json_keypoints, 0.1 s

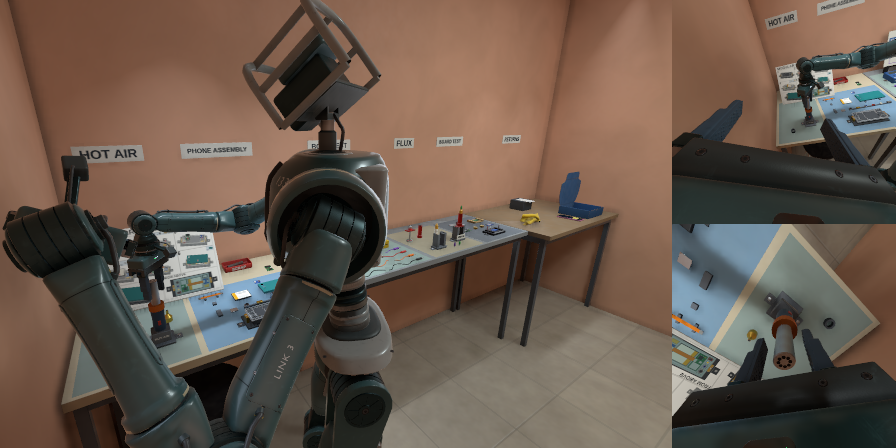R 520 -226 171, 0 0 -100, 21 98 0, 49. L 422 174 474, 44 -86 -25, -85 -31 -43, 110. Base. Camera 92 691 637, -11 -95 -29, -99 12 0
{"right": {"points": [520.0, -225.2, 290.7, 512.8, -259.4, 170.8, 527.6, -191.8, 170.6]}, "left": {"points": [369.7, 277.8, 504.7, 367.0, 154.3, 446.6, 477.7, 194.4, 501.8]}, "base": [0.0, 0.0, 0.000]}

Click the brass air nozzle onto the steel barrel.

{"right": {"points": [520.2, -225.6, 304.8, 529.4, -259.6, 184.9, 510.8, -192.9, 184.6]}, "left": {"points": [369.6, 277.9, 504.6, 367.0, 154.4, 446.6, 477.6, 194.4, 501.8]}, "base": [-0.1, 0.0, 0.000]}
